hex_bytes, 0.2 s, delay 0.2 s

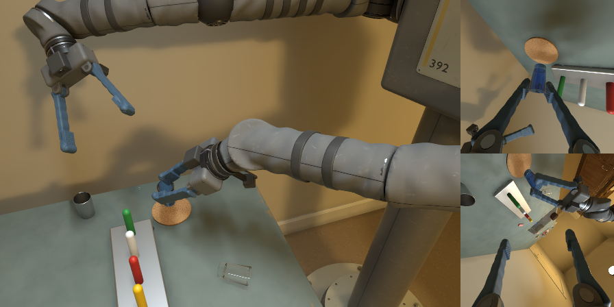R -246 397 558, 46 51 -73, 85 -50 18, 124. L -135 542 548, -71 66 26, -16 21 -96, 32. Camera 1438, 0 63 77, 100 0 0

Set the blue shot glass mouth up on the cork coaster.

8008008008008008000028147CD8167CE811866D29
